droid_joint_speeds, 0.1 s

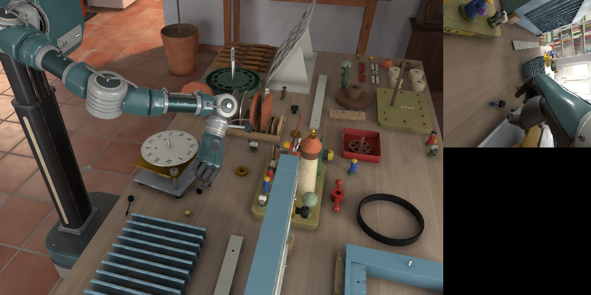R joints 70 17 -90 50 46 -106 90, 606 -220 849, -45 -20 -87, 41 -91 0, 21, tips 15 21 124, 15 72 126, 6 43 74, -9 40 66, -21 39 60. Torso joints 734. Base. Camera 888 -1004 1622, -21 76 -62, 97 25 -2

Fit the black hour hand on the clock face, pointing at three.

[-0.03, -0.01, 0.00, -0.02, -0.02, 0.03, 0.01, 0.78, 0.000, 0.000, 0.000, 0.000, 0.000, 0.000, 0.000, 0.000, 0.000, 0.000, 0.000, 0.000, 0.000, 0.000, 0.000, 0.000, 0.000, 0.000, 0.00]
